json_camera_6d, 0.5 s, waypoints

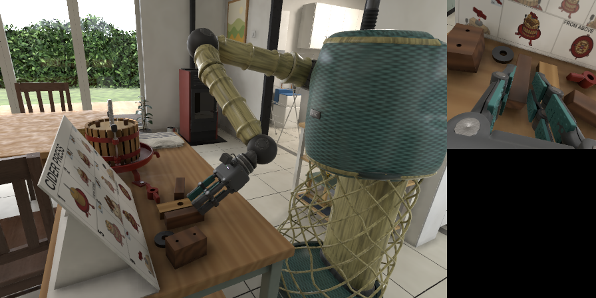R -66 144 702, -77 62 -16, -43 -32 84, 29. Camera 1239, 4 -94 -35
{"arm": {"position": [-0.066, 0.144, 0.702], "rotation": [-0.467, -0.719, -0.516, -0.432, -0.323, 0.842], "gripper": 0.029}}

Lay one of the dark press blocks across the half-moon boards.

{"arm": {"position": [-0.085, 0.052, 0.711], "rotation": [-0.466, -0.719, -0.515, -0.432, -0.323, 0.842], "gripper": 0.000}}
